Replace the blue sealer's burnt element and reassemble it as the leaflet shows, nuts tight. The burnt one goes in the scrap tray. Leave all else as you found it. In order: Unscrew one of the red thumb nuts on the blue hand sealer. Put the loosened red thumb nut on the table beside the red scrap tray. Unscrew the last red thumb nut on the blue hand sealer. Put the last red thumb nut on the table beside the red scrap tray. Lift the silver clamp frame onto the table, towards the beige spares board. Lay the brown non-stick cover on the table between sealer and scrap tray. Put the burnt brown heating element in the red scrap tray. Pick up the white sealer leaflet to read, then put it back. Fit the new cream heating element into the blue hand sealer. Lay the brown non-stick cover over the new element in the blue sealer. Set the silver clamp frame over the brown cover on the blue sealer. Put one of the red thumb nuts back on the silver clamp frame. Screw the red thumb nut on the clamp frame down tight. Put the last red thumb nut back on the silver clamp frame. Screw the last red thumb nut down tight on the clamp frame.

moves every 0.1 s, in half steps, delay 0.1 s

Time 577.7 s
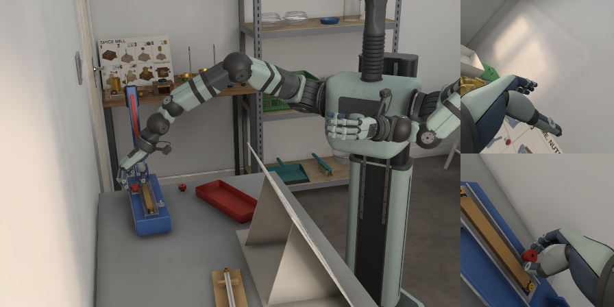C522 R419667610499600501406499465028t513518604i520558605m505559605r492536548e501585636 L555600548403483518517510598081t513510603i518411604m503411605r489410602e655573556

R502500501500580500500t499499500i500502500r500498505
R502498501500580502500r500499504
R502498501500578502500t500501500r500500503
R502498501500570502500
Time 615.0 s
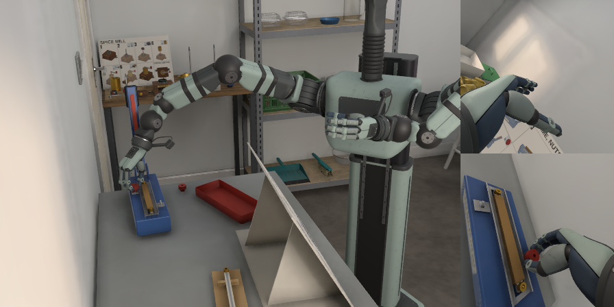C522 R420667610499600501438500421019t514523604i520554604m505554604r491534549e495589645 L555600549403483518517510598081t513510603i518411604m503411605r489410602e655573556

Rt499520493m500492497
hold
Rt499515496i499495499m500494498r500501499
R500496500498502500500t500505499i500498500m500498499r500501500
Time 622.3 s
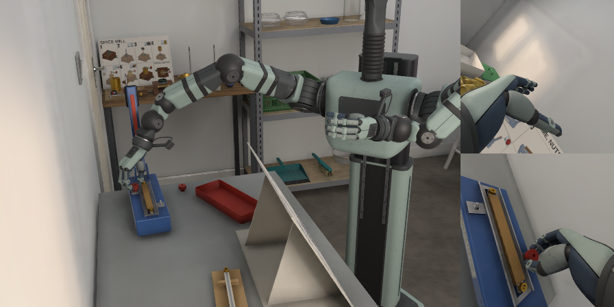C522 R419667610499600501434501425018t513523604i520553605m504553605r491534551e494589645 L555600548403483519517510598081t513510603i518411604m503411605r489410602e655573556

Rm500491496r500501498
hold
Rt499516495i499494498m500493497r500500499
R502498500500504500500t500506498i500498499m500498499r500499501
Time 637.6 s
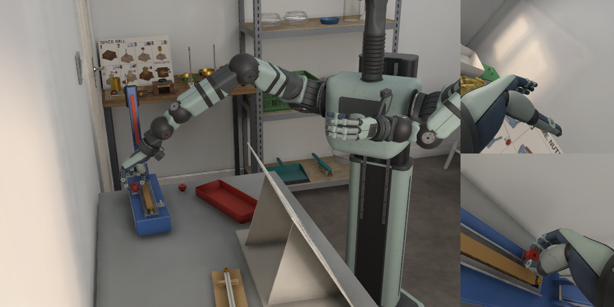C522 R420667610499600501401499489018t514524604i520555605m505555604r491534553e506585630 L555600548403483518517510598081t513510603i518411604m503411605r489410602e655573556

R500496500498412500500r500500498
R500496498498408500500i498490497r500500498
R500496498498408499500i498491497m500491496r500500498
R500496500498438500500
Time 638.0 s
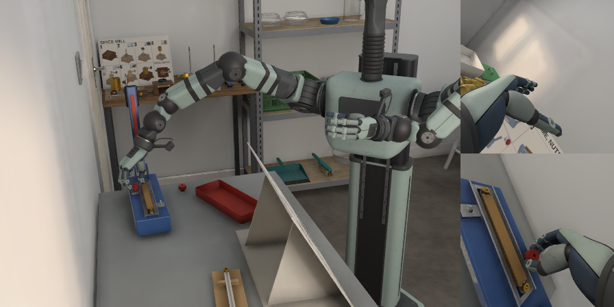C522 R420667610499600501428500431018t514523604i520553605m505554605r491534551e497586642 L555600548403483519517510598081t513510603i518411604m503411605r489410602e655573556

Rt500522492r500501498
R501496498500496500500
hold
Rt499522492r500501498
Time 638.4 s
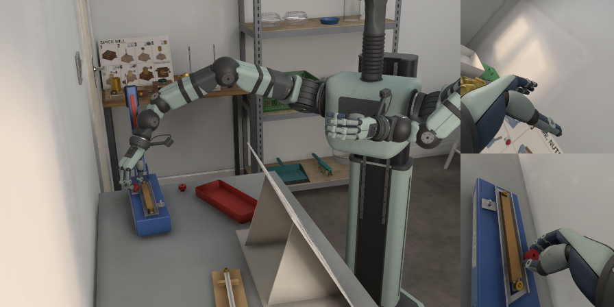C522 R419667610499600501443500418018t515523604i520554605m505554604r491535549e492591648 L555600548403483518517510598081t513510603i518411604m503411605r489410602e655573556

Rt499517495i499494498m500494498r500501499
R502496500500504500500t499506498i500498499m500498499r500500501
R502496500500508500500t500499500i500501500m500501500r500499501
R501496498500520500500
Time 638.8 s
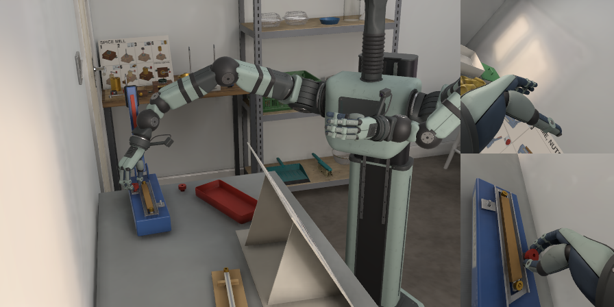C522 R419667610499600501442500419020t515522604i520554605m505554605r491535548e492591648 L555600548403483518517510598081t513510603i518411604m503411605r489410602e655573556

R502496500500534502500i500501500m500501500
R502496501500554502500t500501500i500501500m500501500
R502498501500572500500t500499500i500503500m500503500
R504498499500578500500t500496499i500505500m500505500r500500502
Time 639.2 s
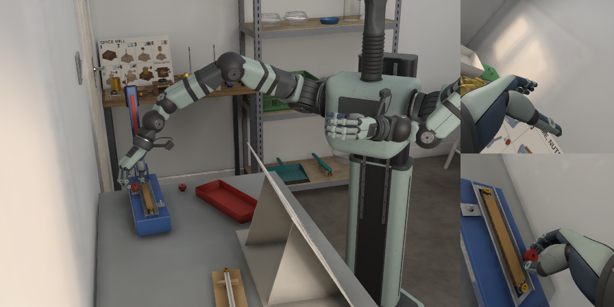C522 R419667610499600501420500440023t514520605i520556605m505556604r491534548e497586643 L555600548403483518517510598081t513510603i518411604m503411605r489410602e655573556

R504498501500576502500r500499504
R503498503502578501500t499498500m500503501r500499505e534508445
R503498503502580500500i500501501r500500504
R502498501500580502500t499501500r500500503
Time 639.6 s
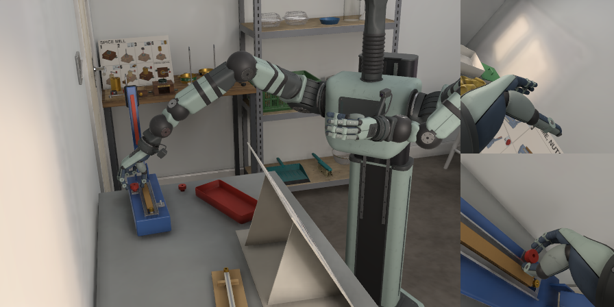C522 R420667610499600501400500493032t513516604i520560605m505560605r491533553e504584632 L555600548403483518517510598081t513510603i518411604m503411605r489410602e655573556

R502500501500578502500i500501500m500501500
R502500501500570502500
R502498501500556502500
R502498501500532500500
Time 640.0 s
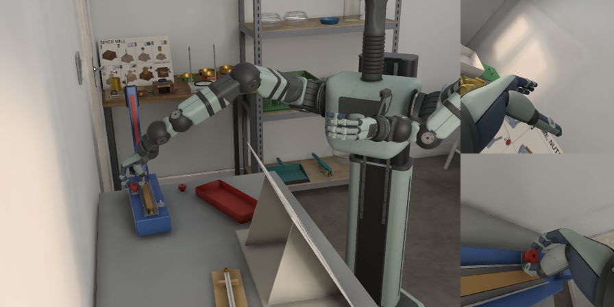C522 R420667610499600500411499545032t513517604i520561605m505561605r491533555e507591625 L555600548403483518517510598081t513510603i518411604m503411605r489410602e655573556

R503498503500512500500
hold
hold
Rt500501500i500499500m500498500
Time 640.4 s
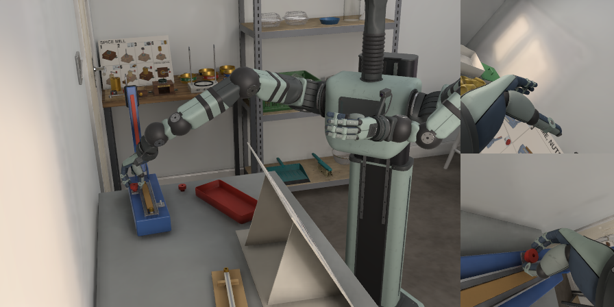C522 R420667610499600500415499553032t513517604i520562605m505562605r491533555e506594624 L555600548403483518517510598081t513510603i518411604m503411605r489410602e655573556

R500500500500498500500t500504500i500496500m500495500
R500500502500496500500m500495500
R500498502500492500500t500504500i500496500m500495500
R502496501500482500500t500501500i500496500m500496500
R502498501500466500500t500498500i500496500
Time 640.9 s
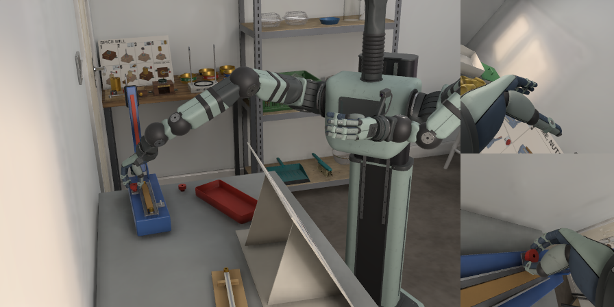C522 R420667610499600501414499551024t513520604i520558605m505556605r491533555e506593624 L555600548403483518517510598081t513510603i518411604m503411605r489410602e655573556

R502498501500440500500t500507498i500498499m500497498
R502498501500420498500t501516496i499495499m499493497r500500498
R502496500500412498500t501522493i499492497m499491496e486472536
R502496500498412500500m500491496r500500497
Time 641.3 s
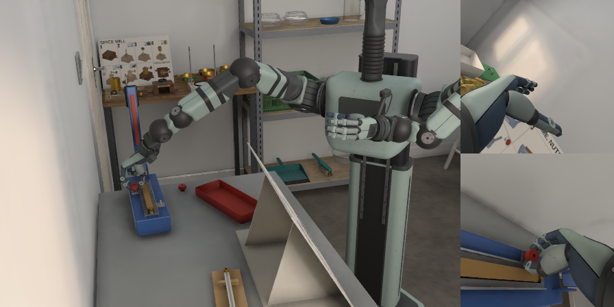C522 R420667610499600501401499513020t514522604i520555605m505554605r491534555e506586628 L555600548403483518517510598081t513510603i518411604m503411605r489410602e655573556

R500496500498412500500t501520493i499490497m500489496
R500496498498412500500r500500498
R501496498500408500500t500520493m500490496r500500498
R501496498500408498500t500521493r500500498
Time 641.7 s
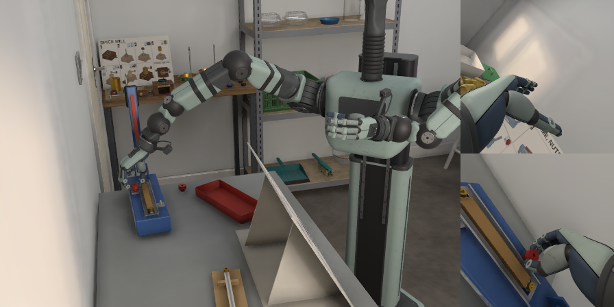C522 R419667610499600501413500451018t514523604i520554604m505553605r492534552e500585638 L555600548403483519517510598081t513510603i518411604m503411605r489410602e655573556

R502496500500438498500
Ri498492498r500501498
hold
hold
